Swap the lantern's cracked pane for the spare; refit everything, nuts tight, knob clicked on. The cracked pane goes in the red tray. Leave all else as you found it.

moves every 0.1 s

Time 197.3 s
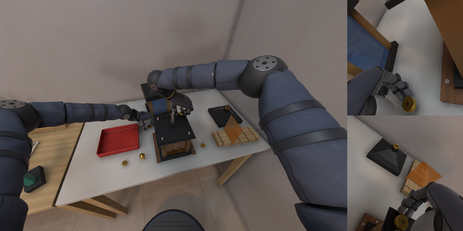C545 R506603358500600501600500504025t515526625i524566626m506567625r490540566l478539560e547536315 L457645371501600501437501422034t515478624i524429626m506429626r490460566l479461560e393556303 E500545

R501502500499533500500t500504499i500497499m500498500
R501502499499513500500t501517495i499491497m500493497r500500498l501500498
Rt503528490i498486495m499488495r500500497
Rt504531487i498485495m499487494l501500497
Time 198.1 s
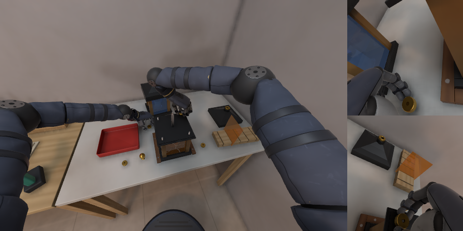C545 R506603357499600501600501503017t516531624i524563625m506563624r490540561l479539555e547538315 L457645371501600501437502422033t515477624i523429625m506429626r490460566l479461560e393556303 E500545

R502500500500447500500t500514495i499492497m500495498l500500498
R501500501500446500500t499512496i499493498m500497499r500501497l500500498 Li501500501
R501500501500446500500t499511497i499494498m501498499l500501498 Lt499500500
R501500500500447500500t500514496i499492498m501496499r500501498e543491492 Lt499500500
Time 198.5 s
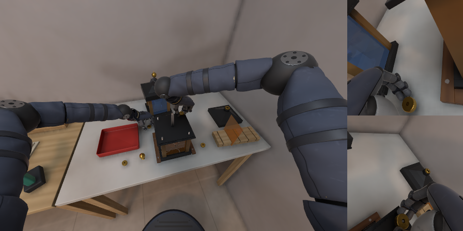C545 R506603358499600500569500573018t516530624i524563625m506563624r490541558l479540553e562531314 L457645371501600501437501422033t515477625i524429626m506429625r490460566l479461560e393556303 E500545

R501500500500447500500t500519494i498490497m500494498r500501498l500501499 Lm500500501
R500500500501446500500t500520494l500501499e547499488
R500500500501446500500t500518494r500501499l500501499
R500500500500448500500r500502499l500501499e541506486 Lt500501500
